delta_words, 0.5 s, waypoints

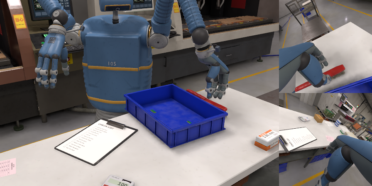R -414 477 1338, 0 100 0, -18 0 -98, 154, tips 26 -17 196, 37 167 198, 7 168 200, -22 168 194. L 387 572 1333, -12 96 -25, -80 -24 -55, 44, tips 26 -39 198, 37 -109 200, 7 -110 200, -22 -111 194. Camera 676, 0 39 92, 100 1 0

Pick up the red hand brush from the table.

R down 1 tipaway 0t500500500 L left 9 down 42 near 7 tipaway 0t500500500i500500500m500500500r500500500
